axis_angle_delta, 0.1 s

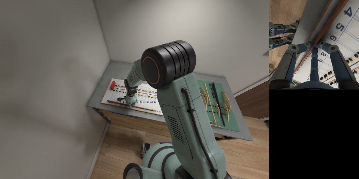R 321 315 37, -16 0 -99, 99 0 -16, 3, tips 0 -11 147, 7 6 147, -7 6 147. Base. Camera 37 224 737, 53 11 -84, 20 -98 0

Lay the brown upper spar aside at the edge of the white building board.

position: -0.1 0.0 -0.1; rotation: -0.04 1.00 0.00 2.8; gripper: 0.0; thumb: 0.0 0.4 -0.2; index: -0.2 -0.2 -0.2; middle: 0.2 -0.3 -0.2
base: 0.0 0.0 0.0
